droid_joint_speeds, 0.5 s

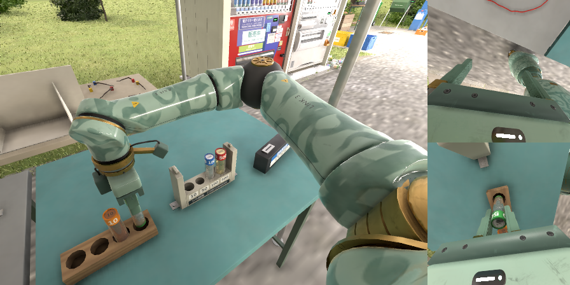R joints 108 31 -99 104 -117 99 -40, 490 -115 115, 0 1 -100, -99 15 0, 26. L joints 31 134 -14 112 164 -102 38, 338 460 323, 0 0 -100, 0 -100 0, 110. Torso joints 251. Base. Head -44 38. Camera 166 -59 499, 57 -55 -61, -69 -72 0

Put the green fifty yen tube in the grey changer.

[0.11, 0.13, -0.06, -0.34, 0.10, 0.05, -0.51, 0.81, 0.00, 0.00, 0.00, 0.00, 0.00, 0.00, 0.00, 0.00, 0.000, 0.000, 0.000, 0.000, 0.00, 0.00]
